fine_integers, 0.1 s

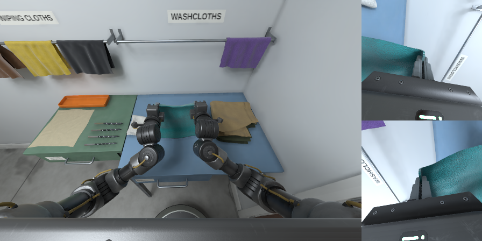R 617 -77 1024, 96 10 -28, -28 -1 -96, 4. L 607 118 1024, 98 -1 -21, 21 0 98, 3. Base. Head 0 50. Camera 127 0 1487, 64 0 -77, 0 -100 0
61666,-7741,102421,-14514,13395,-9822,356,60650,11819,102370,13708,13566,10903,293,0,0,0,8,8809

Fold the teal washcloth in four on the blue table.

63896,-7598,100705,-15116,13910,-9409,516,62961,11966,100674,14330,14435,10449,0,0,0,0,13,8805
